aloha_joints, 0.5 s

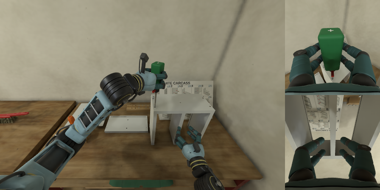R joints 3 28 -39 118 -45 -28 -24, 528 -59 188, 94 35 2, -35 94 -1, 38, tips 19 -27 131, 19 27 131, -19 27 131, -19 -27 131. L joints 50 31 -29 129 -157 77 -56, 553 100 448, 93 -32 -17, -33 -94 -2, 34, tips 20 22 129, 19 -29 131, -19 -27 131, -19 23 129. Torso joints 748. Base. Head 18 33. Camera 132 27 629, 79 27 -55, 32 -95 0
[0.875, 0.535, -0.505, 2.259, -2.737, 1.338, -0.979, 0.31, 0.020, 0.022, 0.129, 0.019, -0.029, 0.131, -0.019, -0.027, 0.131, -0.019, 0.023, 0.129, 0.061, 0.487, -0.684, 2.068, -0.789, -0.492, -0.423, 0.34, 0.019, -0.027, 0.131, 0.019, 0.027, 0.131, -0.019, 0.027, 0.131, -0.019, -0.027, 0.131, 0.748, 0.000, 0.000, 0.000, 0.322, 0.579]

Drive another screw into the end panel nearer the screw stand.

[0.847, 0.548, -0.508, 2.252, -2.726, 1.310, -0.990, 0.17, 0.019, -0.017, 0.105, 0.017, 0.030, 0.084, -0.019, 0.030, 0.083, -0.020, -0.029, 0.085, 0.070, 0.487, -0.687, 2.063, -0.781, -0.495, -0.426, 0.34, 0.019, -0.028, 0.131, 0.019, 0.027, 0.131, -0.019, 0.028, 0.131, -0.019, -0.028, 0.131, 0.747, 0.000, 0.000, 0.000, 0.322, 0.579]
